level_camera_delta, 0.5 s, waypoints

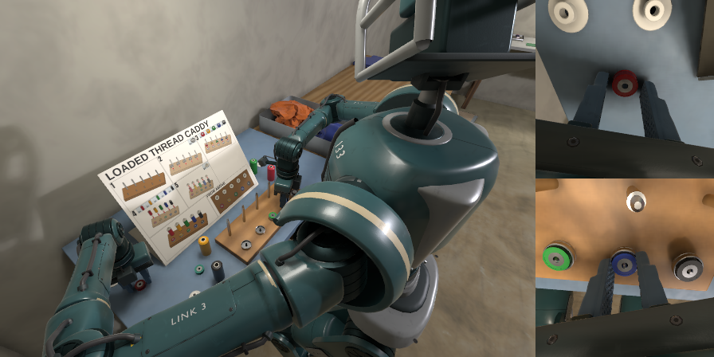R 59 611 568, -1 100 -1, 31 1 95, 24. L -332 636 300, 1 100 0, 84 -1 54, 34. Base. Camera 656, 0 67 74, 100 0 0

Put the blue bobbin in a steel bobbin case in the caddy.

R500500500501499501515 L500500500500500501486 B500500500
